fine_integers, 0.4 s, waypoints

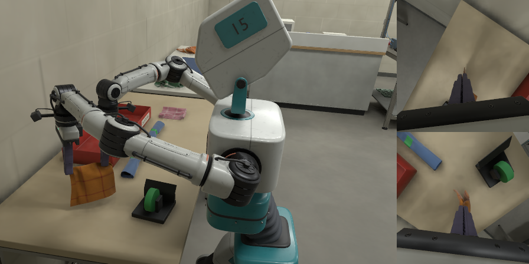R 509 -16 172, 10 7 -99, -60 80 0, 2. L 600 62 172, 6 4 -100, 63 -77 0, 2. Base. Camera 65 946 770, 11 -90 -42, -99 -15 5
50930,-1595,17191,-9501,28748,589,205,60030,6179,17200,-29391,-10477,-1052,203,0,0,0

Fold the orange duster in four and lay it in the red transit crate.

50914,-1597,17186,-9507,28745,536,0,60018,6197,17189,-29331,-10426,-1061,0,-21,0,1
